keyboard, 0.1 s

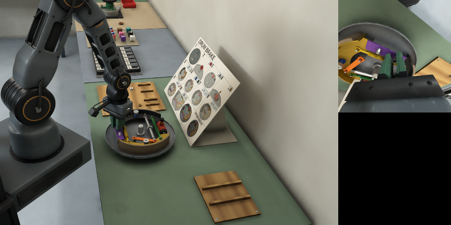R -138 736 998, -1 100 0, -83 -1 56, 12. Base. Camera 807, 4 56 83, 100 -7 0

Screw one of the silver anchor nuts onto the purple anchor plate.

> z15
